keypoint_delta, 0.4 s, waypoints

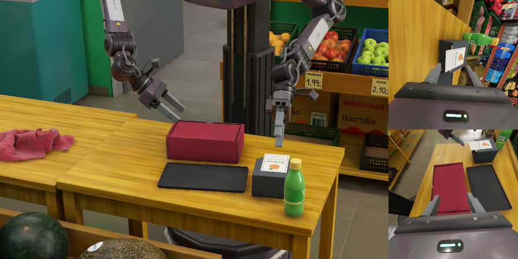R -69 774 1787, 75 65 -14, -20 1 -98, 68. L 218 797 1646, -17 64 -75, -14 -76 -63, 60. Camera 909, -1 42 91, 100 2 0

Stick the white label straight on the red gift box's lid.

R500500500500501500500501500 L493526470500501499500501499
